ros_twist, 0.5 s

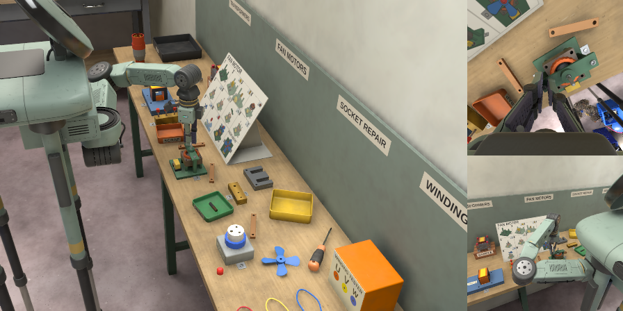R 528 106 91, 0 0 -100, -50 -87 0, 7. Base. Camera 186 -1276 1037, 28 76 -58, 95 -32 3

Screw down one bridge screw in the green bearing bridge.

twist: {linear: {x: 0.001, y: 0.000, z: 0.000}, angular: {x: 0.00, y: 0.00, z: -0.03}}
gripper: {position: 0.023}
cmd_vel: {linear: {x: 0.000, y: 0.000}, angular: {z: 0.000}}
